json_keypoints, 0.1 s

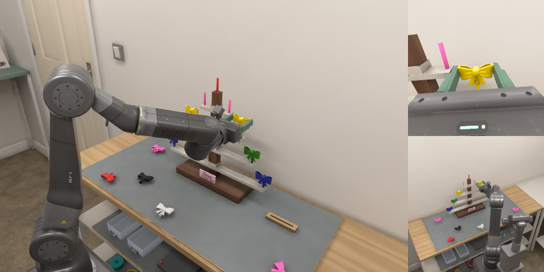R 655 -214 329, 100 0 0, 0 -100 0, 64. Base. Camera -161 -703 773, 69 55 -48, 63 -78 2
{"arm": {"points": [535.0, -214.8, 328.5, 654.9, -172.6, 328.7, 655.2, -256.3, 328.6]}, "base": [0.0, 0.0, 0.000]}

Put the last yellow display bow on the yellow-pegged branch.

{"arm": {"points": [535.0, -215.0, 322.4, 654.9, -175.7, 322.8, 655.1, -253.5, 322.6]}, "base": [0.0, -0.1, 0.000]}
